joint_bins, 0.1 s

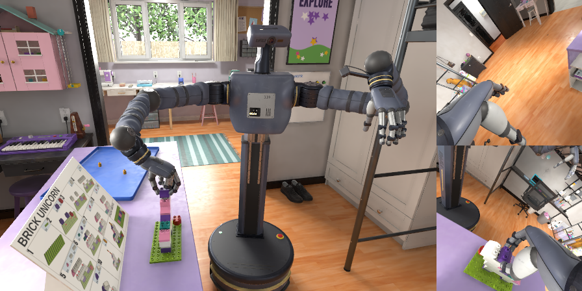R joints 93 48 -104 58 135 -86 -99, 570 -331 168, -1 0 -100, -23 97 0, 26, tips 14 25 124, 24 66 125, 7 66 125, -11 43 56, -22 42 51. L joints 81 61 -48 110 71 -97 40, 525 309 373, 0 0 -100, -100 0 0, 96, tips 15 12 123, 21 -106 124, 4 -106 125, -13 -107 122, -28 -104 102. Torso joints 706. Base. Camera 1285 -90 614, -93 -8 -36, -9 100 0

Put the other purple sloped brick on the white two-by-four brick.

128 129 128 130 128 129 129 29 128 128 128 128 128 128 128 128 128 128 128 128 128 128 128 128 128 128 128 128 128 128 255 128 128 128 128 128 128 128 128 128 128 128 128 128 128 128 128 128 128 128
